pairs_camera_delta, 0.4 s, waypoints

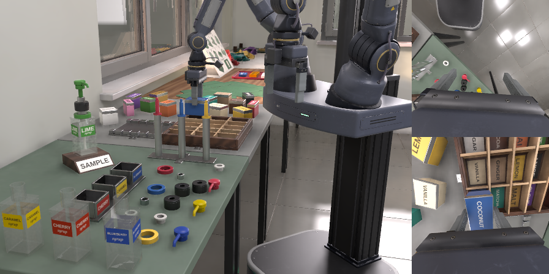R -33 -141 1783, 0 96 29, -27 28 -92, 57. L 195 -110 1162, 0 96 29, 49 26 -84, 110. Base. Camera 495, 0 -96 -29

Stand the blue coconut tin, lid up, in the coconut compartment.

R: position x=+1 y=+10 z=+4 grip=-6 | L: rotation rx=+0.0 ry=+0.0 rz=+0.1 | base forward=+0 left=+0 turn_left=+0.0
